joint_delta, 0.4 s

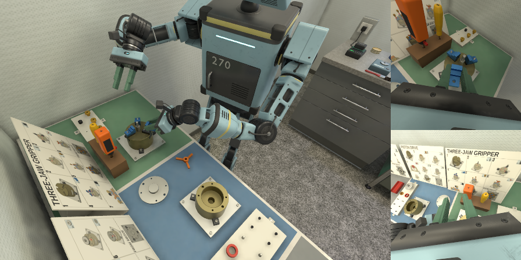R joints 77 47 -45 119 53 -86 -138, 530 -210 361, 74 20 -64, 26 -97 -1, 32. L joints 54 2 -52 89 -130 59 -12, 479 -163 160, 27 -78 -57, -94 -33 0, 23. Torso joints 511. Base. Camera 889 282 771, -60 -33 -73, -53 84 5

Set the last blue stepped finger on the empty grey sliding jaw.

R500500500500500500500500 L513450477422534468438477 B500500500
